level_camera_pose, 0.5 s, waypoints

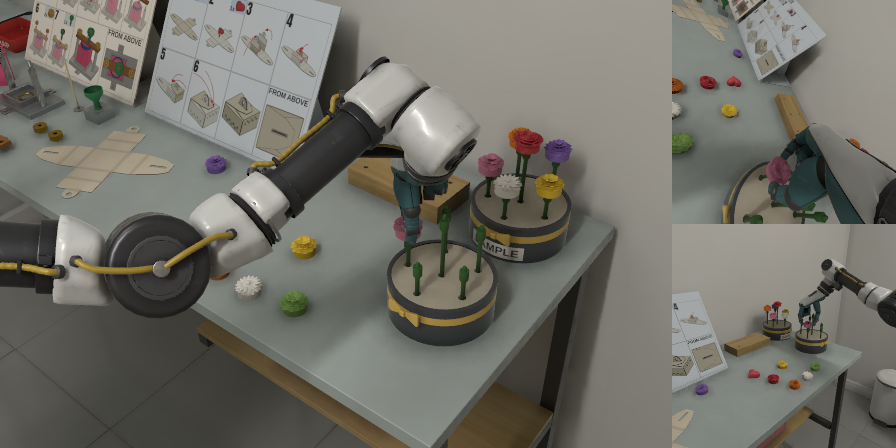R 65 593 767, 0 100 0, -5 0 100, 22, tips 15 20 124, 15 70 125, 6 45 63, -10 43 56, -22 42 51. Base. Camera 725, -3 61 79, 100 5 0
R516648442500600500495500600022t500500500i500500500m500500500r500500500l500500500 B500500500

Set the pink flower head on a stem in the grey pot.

R516650442500600500495500600007t500511498i501490497 B501500500
